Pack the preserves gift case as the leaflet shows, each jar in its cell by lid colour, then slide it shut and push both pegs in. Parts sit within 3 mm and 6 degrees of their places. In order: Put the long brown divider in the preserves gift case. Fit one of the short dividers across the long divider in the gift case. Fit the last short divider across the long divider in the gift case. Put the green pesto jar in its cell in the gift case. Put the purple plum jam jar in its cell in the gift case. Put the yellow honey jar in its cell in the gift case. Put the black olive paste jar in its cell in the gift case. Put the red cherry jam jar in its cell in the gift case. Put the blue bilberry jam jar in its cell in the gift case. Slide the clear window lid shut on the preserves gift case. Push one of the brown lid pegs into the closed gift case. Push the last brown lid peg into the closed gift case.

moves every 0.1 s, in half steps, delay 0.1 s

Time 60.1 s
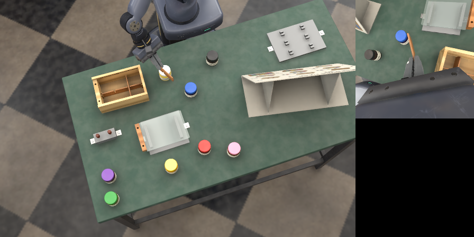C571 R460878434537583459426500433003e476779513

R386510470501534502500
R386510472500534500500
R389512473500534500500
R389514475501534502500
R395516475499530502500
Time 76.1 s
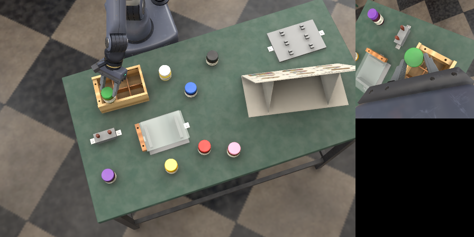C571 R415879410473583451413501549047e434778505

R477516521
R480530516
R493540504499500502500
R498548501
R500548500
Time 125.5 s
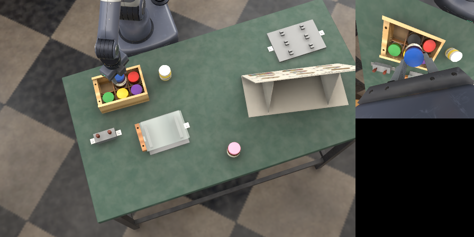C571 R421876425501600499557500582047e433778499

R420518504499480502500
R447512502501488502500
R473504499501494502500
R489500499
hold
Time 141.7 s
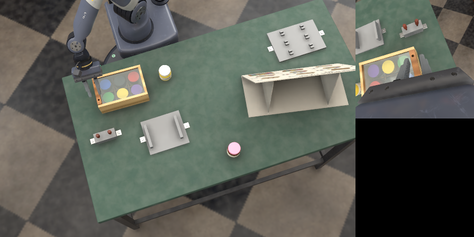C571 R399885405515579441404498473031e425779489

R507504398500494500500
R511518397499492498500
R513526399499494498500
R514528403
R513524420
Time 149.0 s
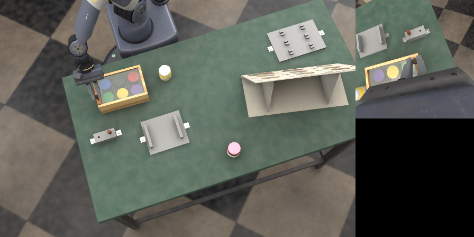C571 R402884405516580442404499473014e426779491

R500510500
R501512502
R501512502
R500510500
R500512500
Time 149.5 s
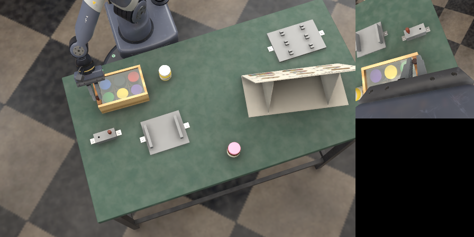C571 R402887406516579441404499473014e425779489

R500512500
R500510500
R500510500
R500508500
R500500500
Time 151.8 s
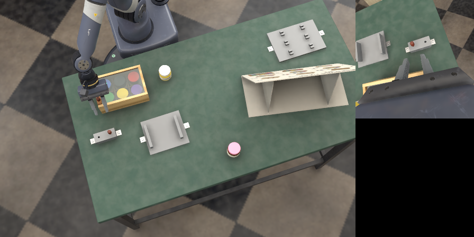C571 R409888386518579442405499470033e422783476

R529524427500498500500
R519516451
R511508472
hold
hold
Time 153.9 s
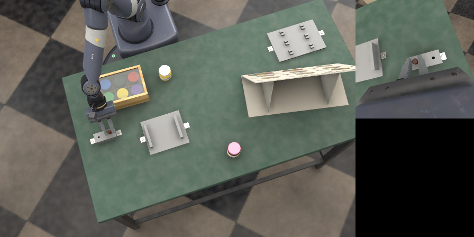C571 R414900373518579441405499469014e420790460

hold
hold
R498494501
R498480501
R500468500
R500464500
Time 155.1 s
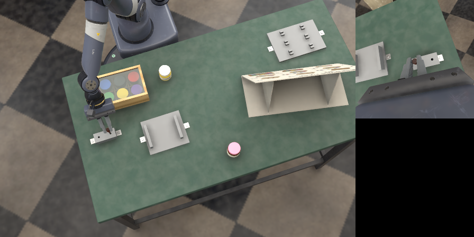C571 R414893373518579441405499469014e422787465

R494484514
R487470529
R478452548
R472442562500502500500
R472440572
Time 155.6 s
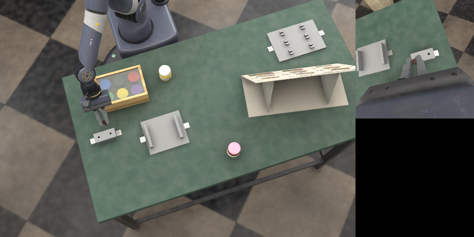C571 R409883383518579441405499470014e424782478

R472444577502502499500
R471452583
R473466589502502501500
R474490592
R473510595500502500500
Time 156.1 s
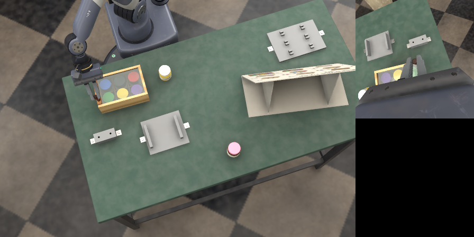C571 R403873406517579441404499471014e431778499

R470524587
R473530574502502499500
R478528556
R485520535
R492510517
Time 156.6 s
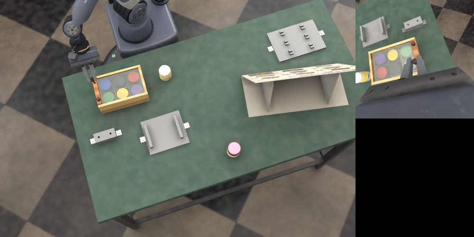C571 R397879424516579441404499472014e434778503

hold
hold
hold
R500502500
R500506500
R499510498
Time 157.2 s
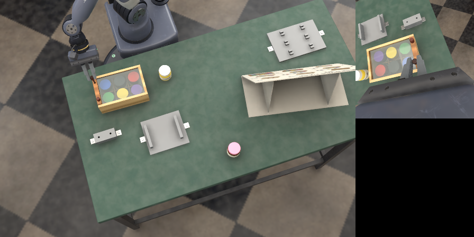C571 R396880425516579441404499472014e433778503

R499510498
R500510500
R500512500
R500512500
R500512500
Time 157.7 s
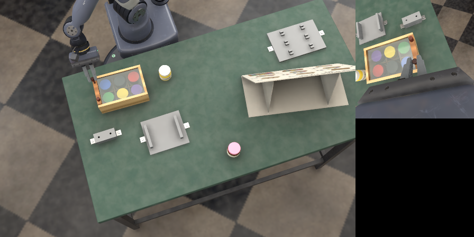C571 R396883425516579441404499472014e431778501

R500510500
R500510500
R500512500
R500512500
R500510500
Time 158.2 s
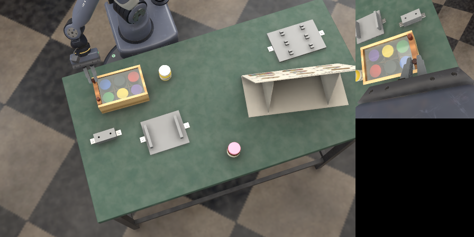C571 R396886425516579441404499472014e429778499

R500510500
R500512500
R500512500
R500510500
R500510500
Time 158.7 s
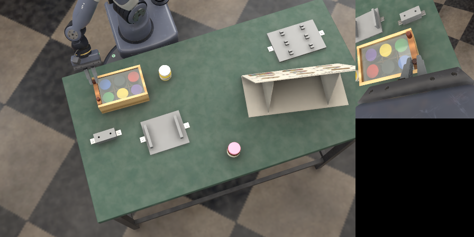C571 R396889425516579441404499472014e427778497

hold
R500500500
hold
hold
hold
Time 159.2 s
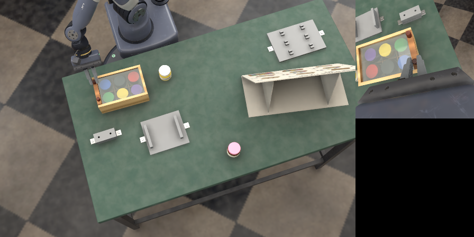C571 R396889425516579441404499472014e427778496

hold
hold
R500500500500500500514
R500500500500500500510
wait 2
R500496500
R500478500
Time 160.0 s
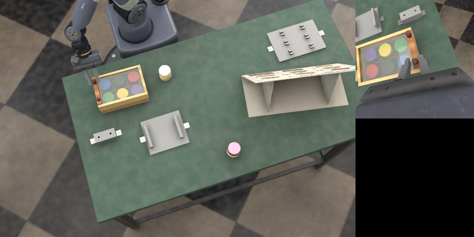C571 R396889425516579441404499472024e427778497

R499456502
R496434509
R495418518500500500536
R491410526
R491412526
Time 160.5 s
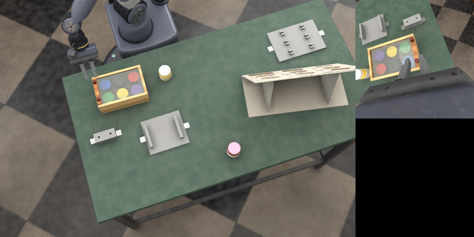C571 R396873428516579441404499472031e440778509

R491430521
R496454514500500500500
R497480505
R498494501
hold
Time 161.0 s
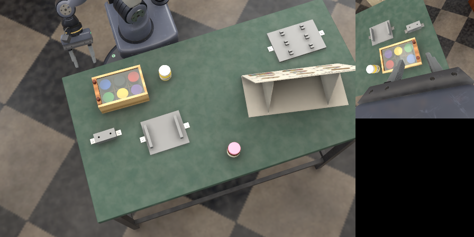C571 R394860432516579441404499472060e447779513

hold
hold
hold
hold
hold
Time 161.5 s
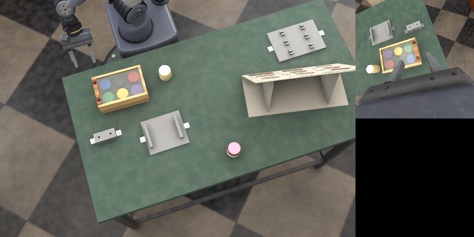C571 R394860432516579441404499472060e447779513

hold
hold
hold
hold
hold
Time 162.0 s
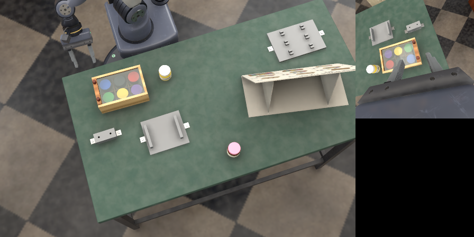C571 R394860432516579441404499472060e447779513

done
